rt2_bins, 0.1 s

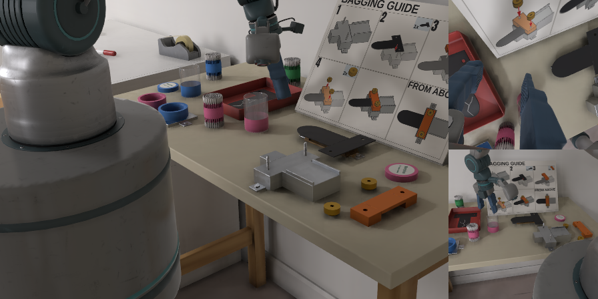R 644 108 72, 12 -22 -97, -74 -67 6, 70. Camera -360 -749 514, 63 67 -40, 71 -70 -6

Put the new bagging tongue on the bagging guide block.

0 120 111 129 124 127 106 57
